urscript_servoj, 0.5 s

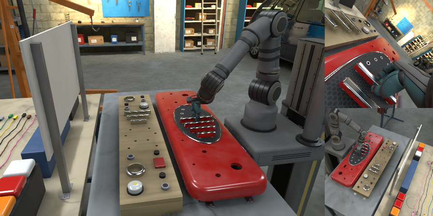R joints -27 0 -6 132 -38 68 132, 345 -2 936, 1 -1 -100, 1 -100 1, 12, tips 11 27 104, 16 51 105, 3 52 105. Torso joints 520. Base. Camera 623 846 1374, -15 -90 -41, -99 16 0
servoj([-0.4725, -0.0025, -0.1019, 2.2955, -0.6615, 1.1933, 2.2966])
rq_move(217)
set_thumb([0.011, 0.027, 0.104])
set_index([0.016, 0.051, 0.105])
set_middle([0.003, 0.052, 0.105])
set_torso([0.520])
set_base([0.000, 0.000, 0.0000])

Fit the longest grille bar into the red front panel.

servoj([-0.4698, -0.0385, -0.1028, 2.2712, -0.6529, 1.2414, 2.2569])
rq_move(194)
set_thumb([0.011, 0.024, 0.104])
set_index([0.016, 0.055, 0.105])
set_middle([0.003, 0.055, 0.105])
set_base([0.000, 0.000, 0.0001])
